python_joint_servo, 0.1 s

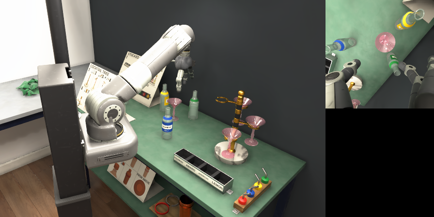R joints -13 56 52 67 -70 93 -16, 583 422 245, -2 -3 -100, 65 76 -4, 106, tips 0 -66 176, 30 124 157, 0 64 178, -30 125 157. Torso joints 832. Base. Camera -97 -917 879, 34 81 -47, 93 -37 3
arm.servo_j([-0.222, 0.980, 0.906, 1.170, -1.220, 1.617, -0.276])
arm.gripper.move(0.106)
arm.move_thumb(0.000, -0.066, 0.176)
arm.move_index(0.030, 0.124, 0.157)
arm.move_middle(0.000, 0.064, 0.178)
arm.move_ring(-0.030, 0.125, 0.157)
torso.move(0.832)
base.move(0.000, 0.000, 0.000)

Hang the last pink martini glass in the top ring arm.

arm.servo_j([-0.284, 1.026, 0.892, 1.159, -1.223, 1.568, -0.115])
arm.gripper.move(0.107)
arm.move_index(0.030, 0.124, 0.158)
